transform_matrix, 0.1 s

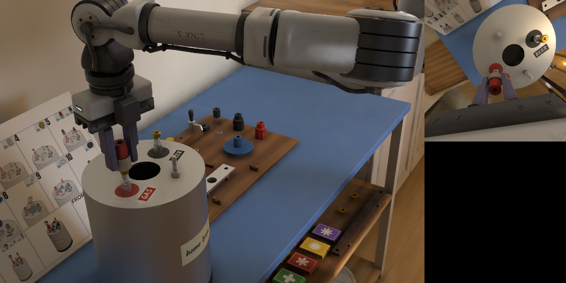R 654 394 323, 2 0 -100, -42 -91 -1, 26. Base. Camera 215 1001 776, 36 -78 -51, -92 -39 -5
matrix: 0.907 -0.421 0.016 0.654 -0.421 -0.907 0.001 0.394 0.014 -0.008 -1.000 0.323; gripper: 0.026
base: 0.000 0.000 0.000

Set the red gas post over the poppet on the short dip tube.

matrix: 0.907 -0.421 0.016 0.654 -0.421 -0.907 0.001 0.394 0.014 -0.008 -1.000 0.317; gripper: 0.000
